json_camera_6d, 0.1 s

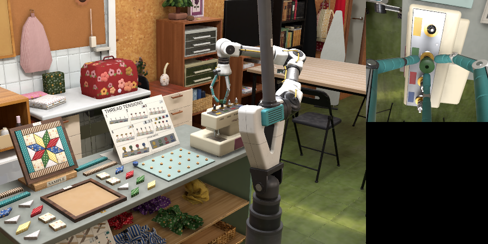R 210 -114 2443, -1 95 32, -40 -30 87, 33, tips 0 -23 199, 19 11 199, -20 11 200. Base. Camera 1717, 1 -95 -32
{"arm": {"position": [0.210, -0.114, 2.443], "rotation": [-0.915, 0.121, -0.384, -0.402, -0.297, 0.866], "gripper": 0.033, "thumb": [0.000, -0.023, 0.199], "index": [0.019, 0.011, 0.199], "middle": [-0.020, 0.011, 0.200]}, "base": [0.000, 0.000, 0.000]}

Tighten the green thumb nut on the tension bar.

{"arm": {"position": [0.211, -0.113, 2.443], "rotation": [-0.504, 0.272, -0.820, -0.864, -0.168, 0.476], "gripper": 0.034, "thumb": [0.000, -0.022, 0.199], "index": [0.020, 0.012, 0.199], "middle": [-0.020, 0.011, 0.200]}, "base": [0.000, 0.000, 0.000]}
